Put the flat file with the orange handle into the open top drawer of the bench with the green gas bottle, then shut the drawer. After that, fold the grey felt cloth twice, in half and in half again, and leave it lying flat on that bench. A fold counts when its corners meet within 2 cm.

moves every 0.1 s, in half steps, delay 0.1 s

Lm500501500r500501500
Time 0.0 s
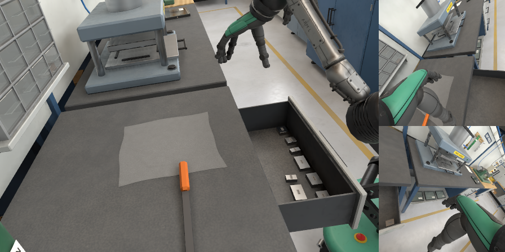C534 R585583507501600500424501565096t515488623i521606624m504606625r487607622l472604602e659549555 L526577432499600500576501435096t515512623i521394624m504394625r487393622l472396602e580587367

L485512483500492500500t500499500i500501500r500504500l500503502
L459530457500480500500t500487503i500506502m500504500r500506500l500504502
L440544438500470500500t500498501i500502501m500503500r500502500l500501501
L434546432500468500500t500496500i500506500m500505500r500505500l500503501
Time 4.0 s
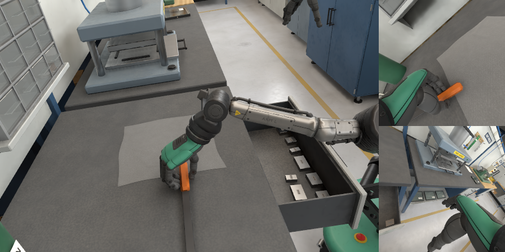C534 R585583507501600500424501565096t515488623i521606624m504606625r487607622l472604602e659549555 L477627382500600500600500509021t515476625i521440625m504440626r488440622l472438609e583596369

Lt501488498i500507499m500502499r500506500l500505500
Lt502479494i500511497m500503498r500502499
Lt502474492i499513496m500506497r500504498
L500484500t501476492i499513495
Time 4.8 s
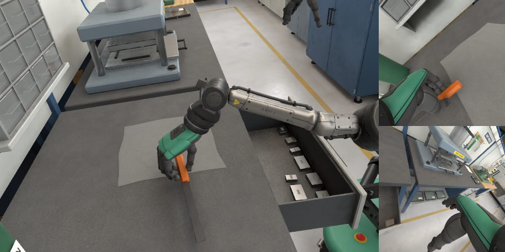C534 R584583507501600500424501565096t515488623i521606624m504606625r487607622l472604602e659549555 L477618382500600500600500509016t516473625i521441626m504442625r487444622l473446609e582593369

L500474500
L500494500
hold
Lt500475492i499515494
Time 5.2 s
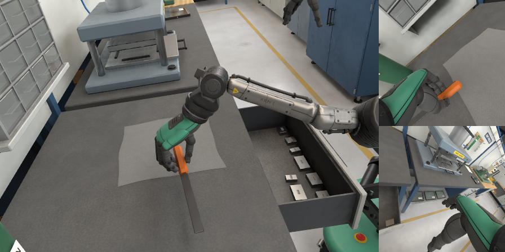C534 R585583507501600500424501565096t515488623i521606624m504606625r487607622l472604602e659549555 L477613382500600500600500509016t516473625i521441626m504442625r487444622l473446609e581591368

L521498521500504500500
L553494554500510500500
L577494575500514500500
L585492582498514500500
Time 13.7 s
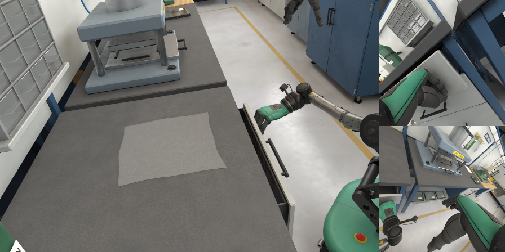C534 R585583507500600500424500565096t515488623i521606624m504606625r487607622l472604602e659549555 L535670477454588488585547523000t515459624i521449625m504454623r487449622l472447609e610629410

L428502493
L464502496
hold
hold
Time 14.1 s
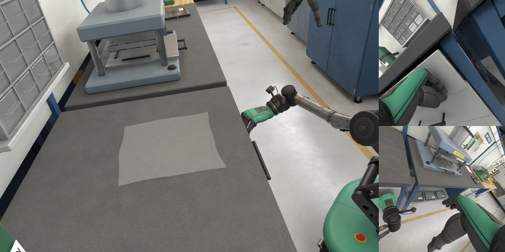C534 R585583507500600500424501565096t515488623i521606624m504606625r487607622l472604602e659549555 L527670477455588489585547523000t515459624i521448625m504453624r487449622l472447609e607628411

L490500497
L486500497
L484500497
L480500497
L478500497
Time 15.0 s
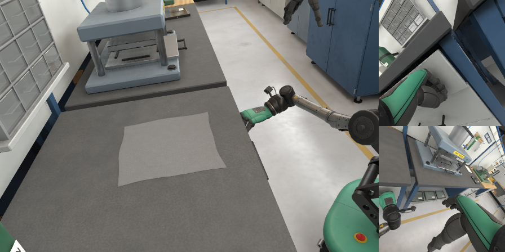C534 R585583507500600500424501565096t515488623i521606624m504606625r487607622l472604602e659549555 L525670477454588489585547523000t515459624i521448625m504454623r487449622l472447609e606628411

L476500496
L476500496
L478500497
L478500497
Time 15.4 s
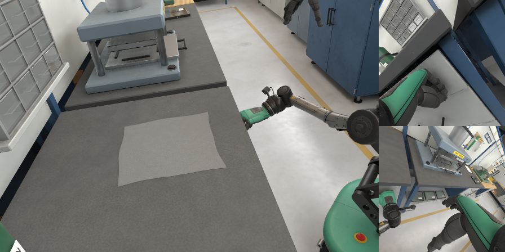C534 R585583507500600500424501565096t515488623i521606624m504606625r487607622l472604602e659549555 L522670476454588489585547523000t515459624i521448625m504454623r487449622l472447609e605627412

L478500497
L476500496
L476500496
L478500497
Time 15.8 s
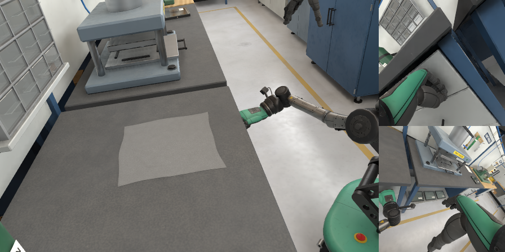C534 R585583507500600500424501565096t515488623i521606624m504606625r487607622l472604602e659549555 L521670476454588489585547523000t515459624i521448625m504454623r487449622l472447609e604627412

L498502500500500500500
L498502500500500498500
hold
hold
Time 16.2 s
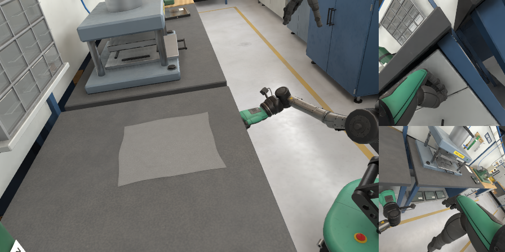C534 R585583507501600500424501565096t515488623i521606624m504606625r487607622l472604602e659549555 L521670476454588488585548524000t515459624i521448626m504452624r487449622l472447609e604627412

hold
hold
R498500500 L528484494498502496500
L561464490498502494500
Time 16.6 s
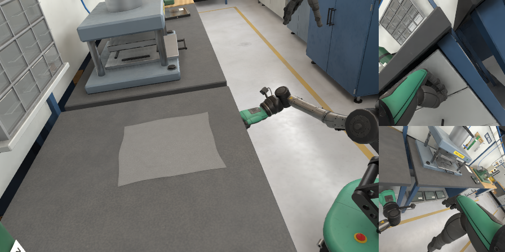C534 R585583507501600500424501565096t515488623i521606624m504606625r487607622l472604602e659549555 L522669476455588488585547523000t515458624i521448626m504450624r487449622l472447609e605627411

L571438483501504490500t500499499i500500499m500497500r500498500l500498501
L560414476501506488500t500502500i500498500m500497501r500497500l500497501
L546398471501506486500t500510500i500491500m500491501r500492500l500492500e507496454
L536394468501506486500t500505500i500496500m500496500r500495500l501496500e497494462
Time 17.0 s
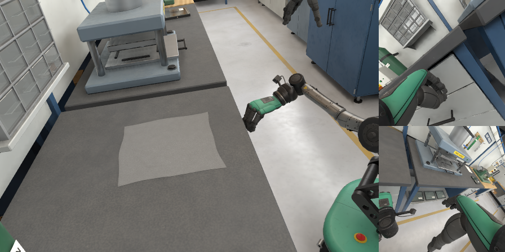C534 R585583507501600500424501565096t515488623i521606624m504606625r487607622l472604602e659549555 L534656472460591490589541521000t515460624i521446625m504447625r487447622l472444610e610628404

L526392464501508484500t500508500i500493500m500493500r500492500l500493500
L519394457501508482500t500503500i500497500m500497500r500496500l500496500
L499392450501508480500t500507501i500492500m500492500r500492500l500492500
L484398445501508480500t500502501i500497500m500497500r500497500l500497500
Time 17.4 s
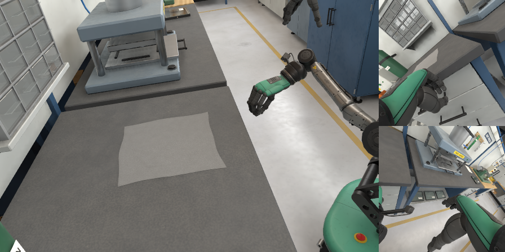C534 R585583507501600500424501565096t515488623i521606624m504606625r487607622l472604602e659549555 L539635465470595494594531517013t515468624i521439625m504439625r487438622l472437609e609627398

L466404440501510478500t500507500i500493500m500493500r500493500l500493500e454482495
L454416435501510478500t501511500i500490500m500489500r500490500l500489500
L434444434501510480500t500515500i500486500m500486500r501488500l500487500
L418476432501508482500r500490500l500490500
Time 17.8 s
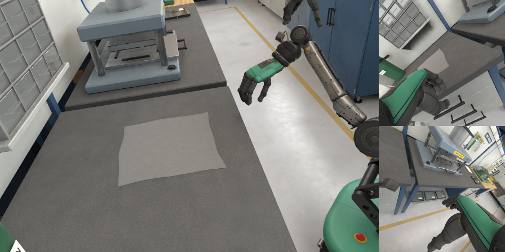C534 R585583507501600500424501565096t515488623i521606624m504606625r487607622l472604602e659549555 L532617452484599497598516510034t515478624i521429625m504428625r487428622l472425610e601624397

L406500432501508482500m500495500r500494500
L402508431501508482500
L402510433503508484500
L402510435503508484500
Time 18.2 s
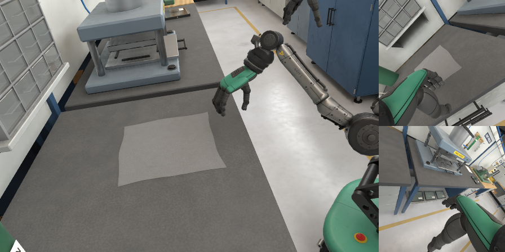C534 R585583507501600500424501565096t515488623i521606624m504606625r487607622l472604602e659549555 L511617437499600498600501503050t514486624i521421625m504421625r487420622l472418610e591618395

L402512435501506484500
L410512438501506486500
L441508458501504492500
hold
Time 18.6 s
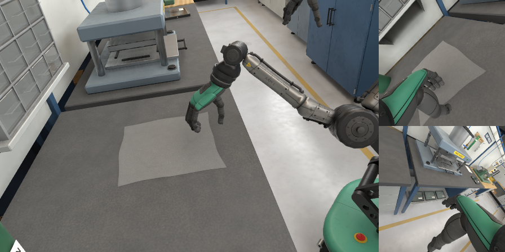C534 R585583507501600500424501565096t515488623i521606624m504606625r487607622l472604602e659549555 L495619426509600500600491499050t514486624i521421625m504421625r487420622l472418610e583612395

hold
hold
hold
hold
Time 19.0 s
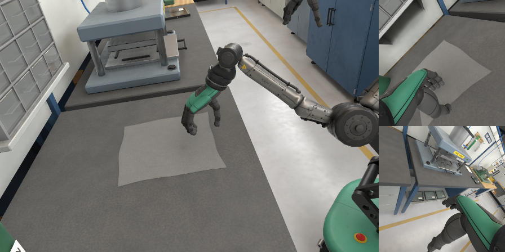C534 R585583507501600500424501565096t515488623i521606624m504606625r487607622l472604602e659549555 L494619425509600499600491498050t514486624i521421625m504421625r487420622l472418610e581610395

L500502502
hold
hold
hold
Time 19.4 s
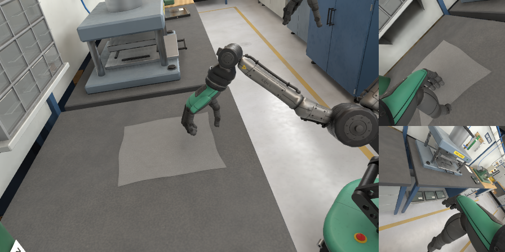C534 R585583507501600500424501565096t515488623i521606624m504606625r487607622l472604602e659549555 L494619425509600499600491498050t514486624i521421625m504421625r487420622l472418610e582611395

L500508500
L502524498500500502500
L504536498502498504500
L506538496
L504530498
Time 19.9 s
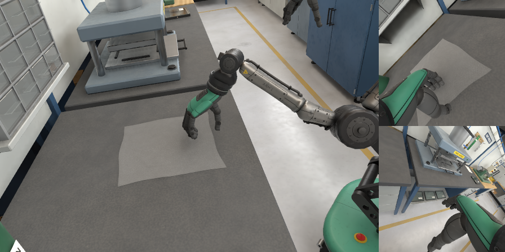C534 R585583507501600500424501565096t515488623i521606624m504606625r487607622l472604602e659549555 L494624425508600500600492499050t514486624i521421625m504421625r487420622l472418610e584613394

L502518498500500502500
L502508500
hold
L500506500
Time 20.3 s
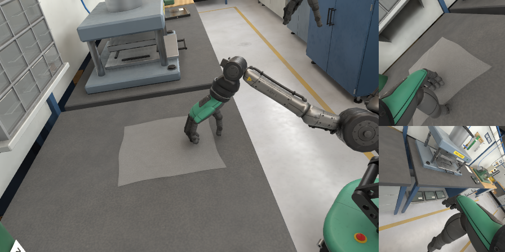C534 R585583507500600500424501565096t515488623i521606624m504606625r487607622l472604602e659549555 L495627425506600500600494499050t514486624i521421625m504421625r487420622l472418610e586614394

hold
L500504500m500499501
hold
L512504501i500499501
L534504502
L558504506m500499500
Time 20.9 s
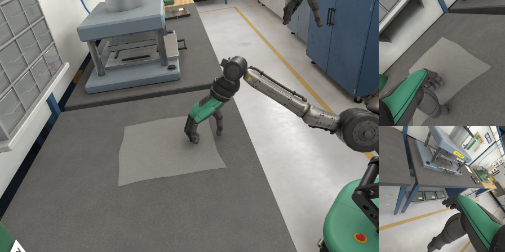C534 R585583507501600500424501565096t515488623i521606624m504606625r487607622l472604602e659549555 L496627425506600500600494499051t514486624i521420626m504421625r487420622l472418610e587615394

L576502507500498498500
L586502508i499501499
L588500508
L580500505m500501500
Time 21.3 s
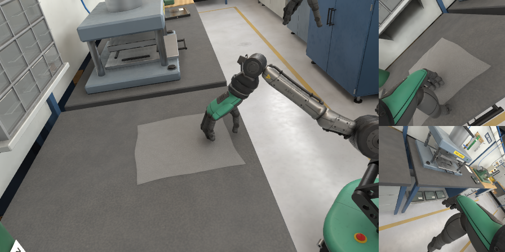C534 R585583507501600500424501565096t515488623i521606624m504606625r487607622l472604602e659549555 L509627426505600501600495500051t514486624i521420626m504420625r487420622l472418610e596620391

L568498504498498496500
L546500503i501500500
L522500503500500498500
hold
